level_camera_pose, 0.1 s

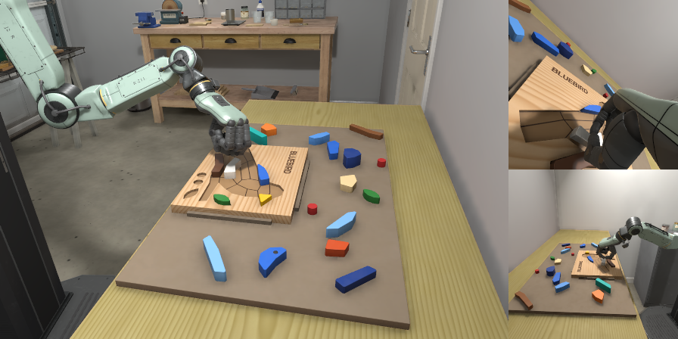R -78 443 908, -5 97 -23, 82 -9 -56, 0, tips 22 46 128, 25 63 131, 8 53 86, -13 48 77. Base. Camera 509, -2 47 88, 100 4 0
R480611477495597477582491444000t500500500i500500500m500500500r500500500 B500500500

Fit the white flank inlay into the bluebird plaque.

R481611476498598479586491450013t500486502i498517500m500500503r500500502
